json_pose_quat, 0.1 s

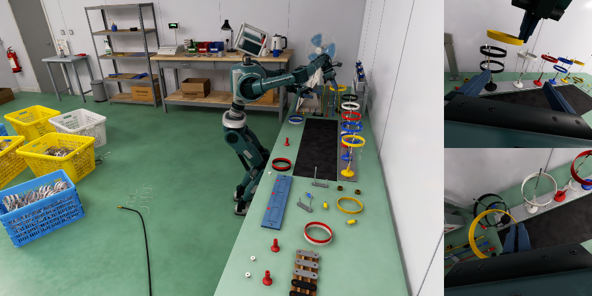R 605 -120 283, 44 -24 -86, -43 -90 3, 4. L 497 -35 212, 76 -64 -9, -64 -77 2, 110. Base. Camera 45 -2051 887, -10 88 -47, 99 8 -6
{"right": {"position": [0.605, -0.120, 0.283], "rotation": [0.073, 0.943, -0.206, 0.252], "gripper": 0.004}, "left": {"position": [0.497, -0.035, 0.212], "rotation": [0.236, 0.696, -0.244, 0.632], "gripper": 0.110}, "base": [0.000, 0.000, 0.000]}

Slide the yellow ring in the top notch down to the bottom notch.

{"right": {"position": [0.605, -0.121, 0.283], "gripper": 0.000}, "left": {"position": [0.496, -0.035, 0.213]}, "base": [-0.006, -0.022, 0.001]}
